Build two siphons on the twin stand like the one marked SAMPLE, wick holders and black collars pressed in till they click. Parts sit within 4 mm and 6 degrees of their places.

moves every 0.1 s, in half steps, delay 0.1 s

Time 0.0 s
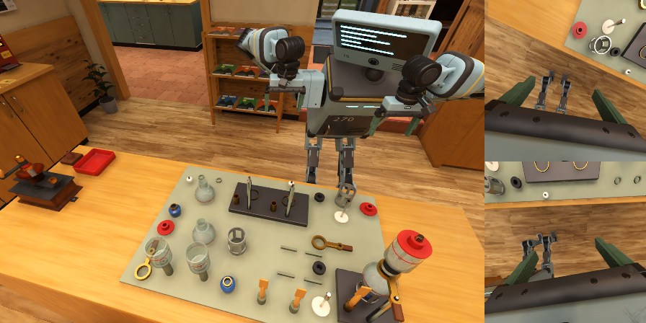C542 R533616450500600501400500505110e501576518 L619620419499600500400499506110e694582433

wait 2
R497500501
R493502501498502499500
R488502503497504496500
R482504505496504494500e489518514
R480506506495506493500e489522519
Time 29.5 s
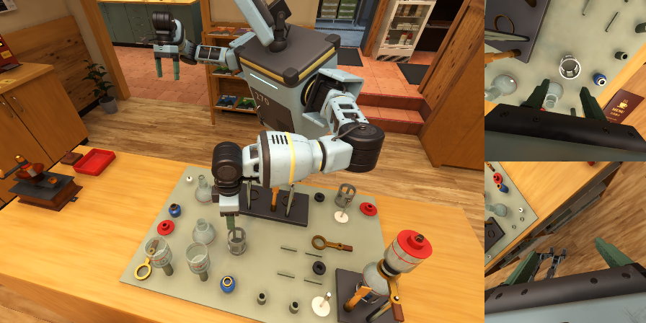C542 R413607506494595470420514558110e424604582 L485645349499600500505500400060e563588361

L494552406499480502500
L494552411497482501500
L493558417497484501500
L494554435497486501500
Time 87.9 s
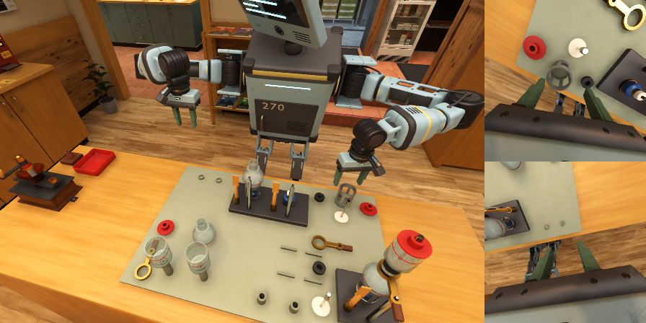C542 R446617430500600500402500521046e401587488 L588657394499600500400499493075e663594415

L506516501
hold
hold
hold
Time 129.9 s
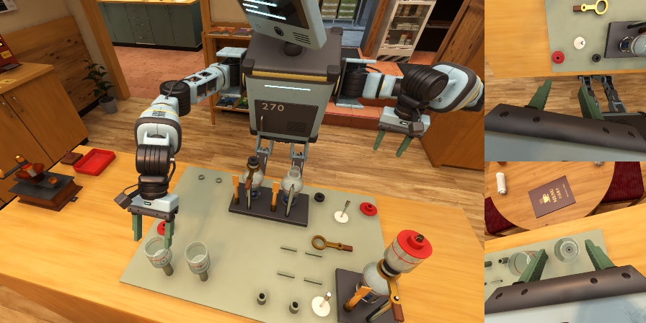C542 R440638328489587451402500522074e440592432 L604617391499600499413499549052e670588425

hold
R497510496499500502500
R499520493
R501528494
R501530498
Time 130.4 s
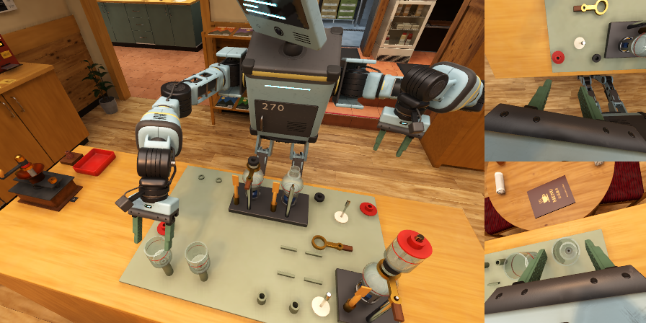C542 R439640327489586451402500522074e440593432 L604617391499600499413499549052e670588425

R500530500
R500528500
R500522500
R500512500
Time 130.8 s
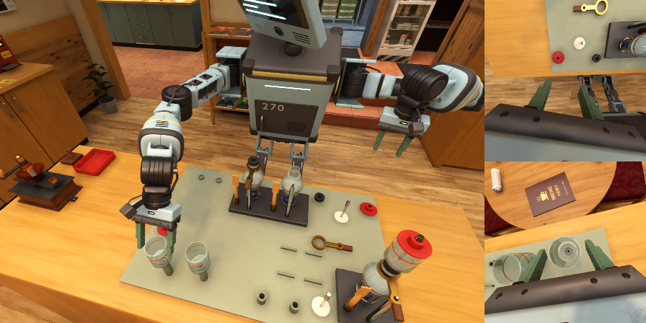C542 R439647327489586451402500522074e440596431 L604617391499600499413499549052e670588425

hold
hold
R500500500500500500493
hold
R500500500500500500493
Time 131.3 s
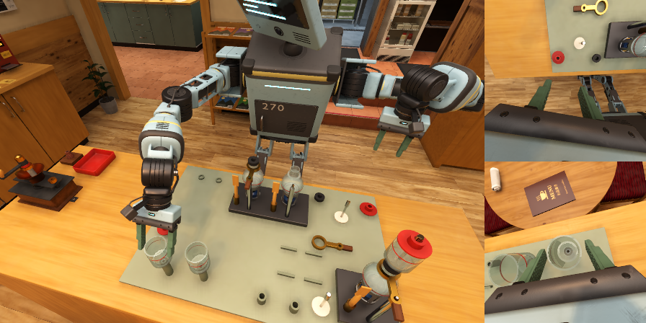C542 R439647327489586451402500522068e440597431 L604617391499600499413499549052e670588425

hold
R500500500500500500493
hold
R500500500500500500493
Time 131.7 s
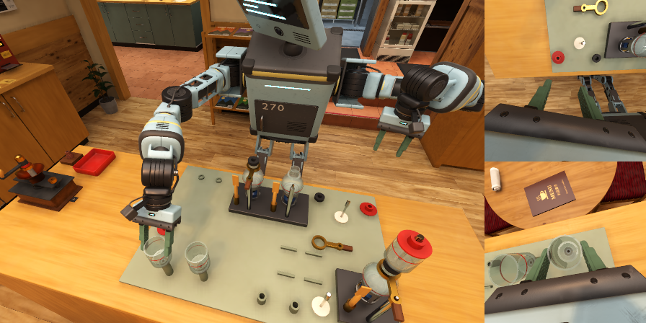C542 R439648327489586451402500522057e440597431 L604617391499600499413499549052e670588425

hold
R500490500500500500493
R500472500
R502450501
R502434501
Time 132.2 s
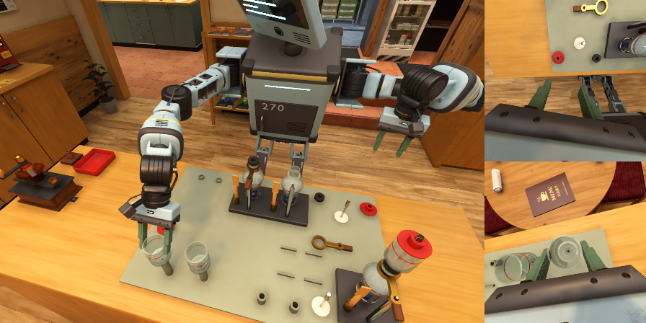C542 R439644327489586451402500522057e440595431 L604617391499600499413499549052e670588424

R502426501
R500424500
R509422509500498500500
R525422527500494500500
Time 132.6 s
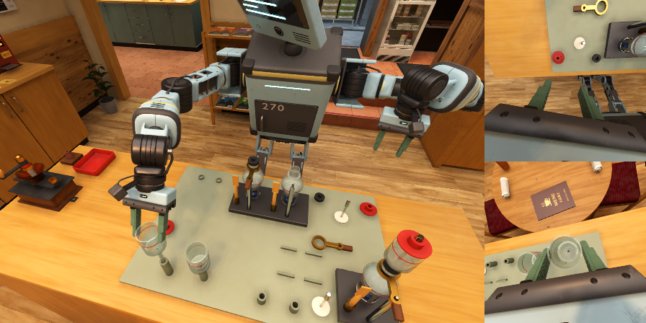C542 R439630327488586451402499522057e442588431 L604617391499600499413499549052e670588425

R542428547500490500500e458452535
R556442563500488500500e451452545
R565452572501486498500
R567460572501484498500
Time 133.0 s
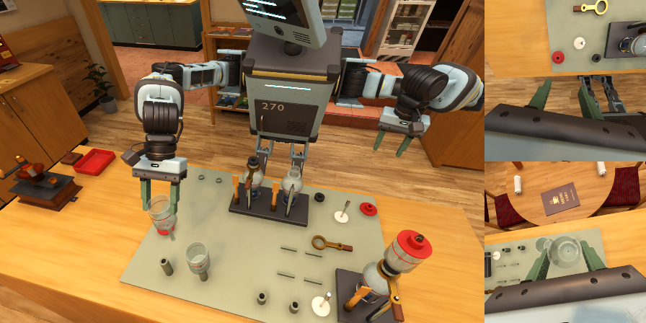C542 R449614338492586450401499514057e434579438 L604616391499600499413499549052e670587425

R567464572501484498500
R568462575500484500500
R570462576500482500500
R570462576501482498500
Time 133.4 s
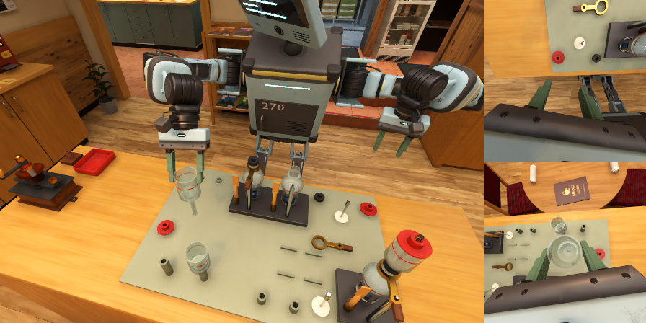C542 R464606354498586449400499503057e427573447 L604617391499600500413499549052e670587425

R569464573503484499500
R571462574503484499500
R571464574501484498500e496472522
R570462576500484500500
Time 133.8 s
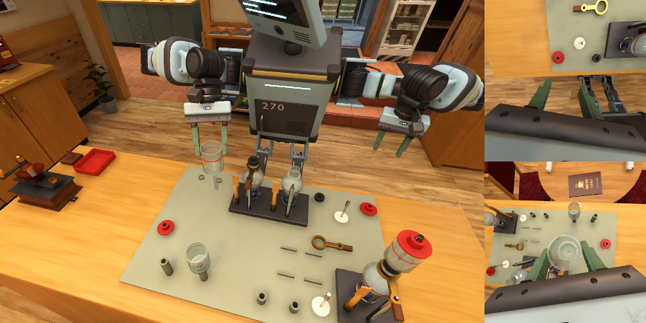C542 R477599368503586450400499492057e424568452 L604617391499600500413499549052e670587425

R568464575500484500500
R569462573501482498500
R570468576501482498500
R570474576500484500500e514470509
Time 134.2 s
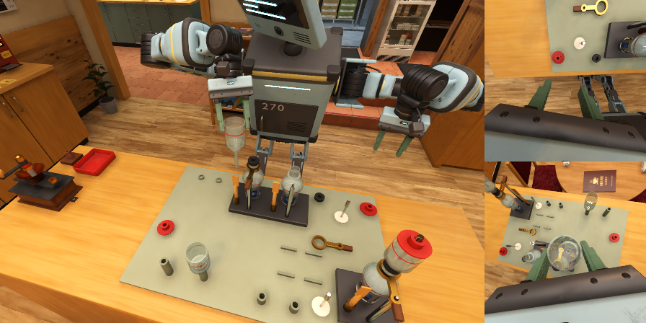C542 R491591385510586450402500480057e424562456 L604616391499600499413499549052e670587425

R563490568500486500500e512474508
R546510551
R526528528503496499500
R511532510
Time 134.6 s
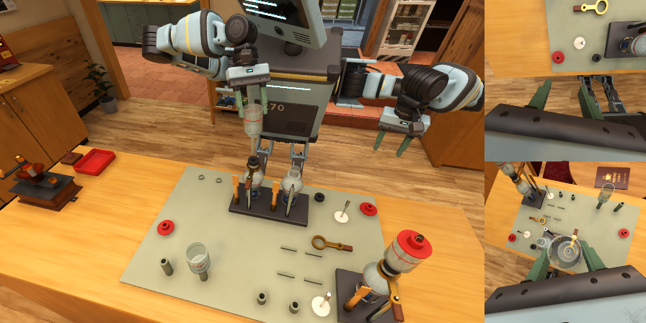C542 R504589399514586451404499471057e427558457 L604617391499600499413499549052e670587425

R502526501
hold
hold
hold
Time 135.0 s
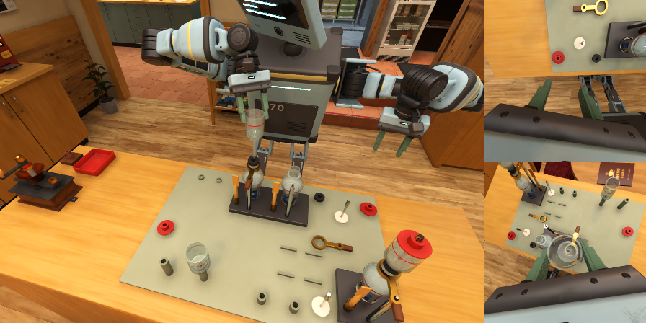C542 R505594400515587452405500470057e426559456 L604617391499600499413499549052e670588424

R501508498499500502500
R500516496
R500520496497500501500
R501518498
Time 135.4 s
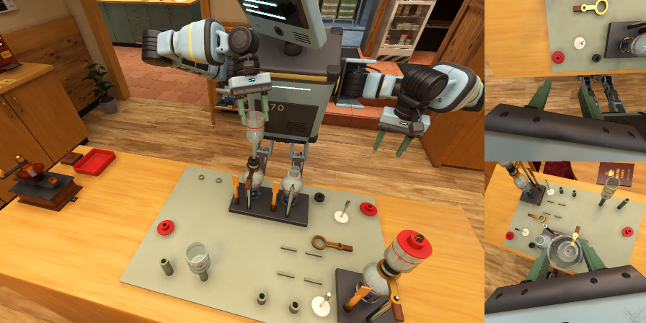C542 R505596400514587452405499470057e426560455 L604617391499600499413499549052e670587425

R500526500
R500534500
R500540500
R500540500
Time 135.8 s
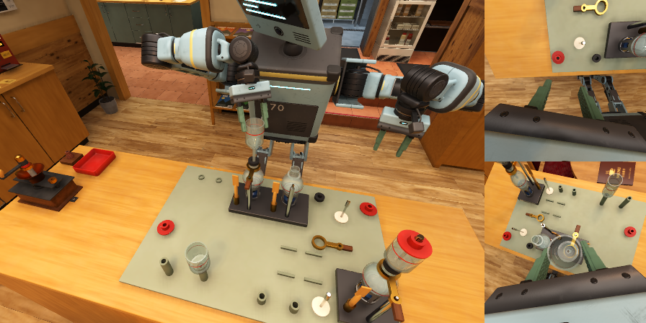C542 R505603400514586451405499470057e425562454 L604617391499600499413499549052e670588425

R500540500e497510496
R500540500
R498540499
R500538500
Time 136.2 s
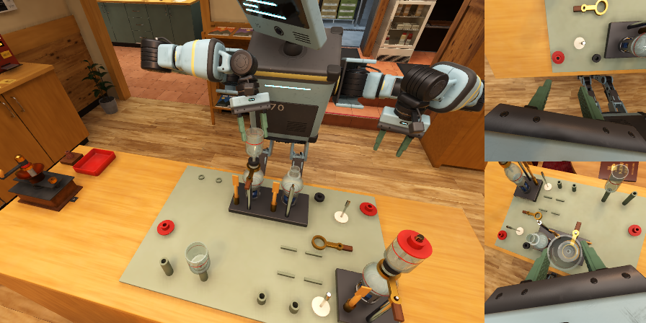C542 R505611400514586451405499470057e425565453 L604617391499600499413499549052e670587425

R500526500
R500512500
hold
hold
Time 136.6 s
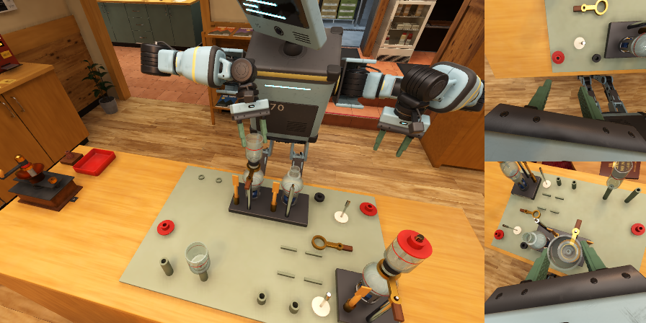C542 R505616400514586451405499470057e424568452 L604617391499600499413499549052e670587425

hold
R500504500502500501515
hold
hold
hold
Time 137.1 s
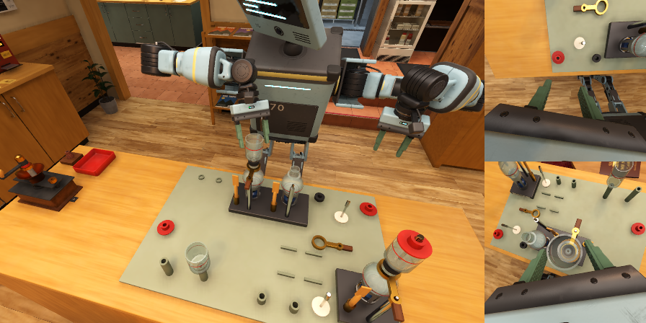C542 R505616400514587452405499470072e424568452 L604617391499600500413499549052e670587425

R500488500 L495498496500498500475
R500470500 L485496484500492500500
R500450500 L476504475500482500500
R497436501 L473520469500472500500
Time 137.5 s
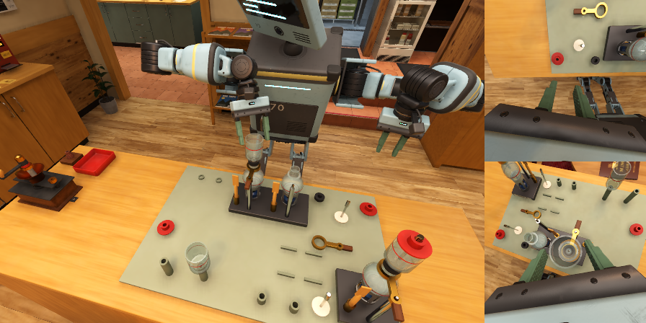C542 R505612400514586452405499470072e424567452 L602616389499600499411499545027e669587423

R487426509504500502500e499466524 L473532469500466500500
R467420517510504503500 L475536470500462500500
R443438530516508503500 L475536473500462500500
R420470541520508505500 L474538472500462500500
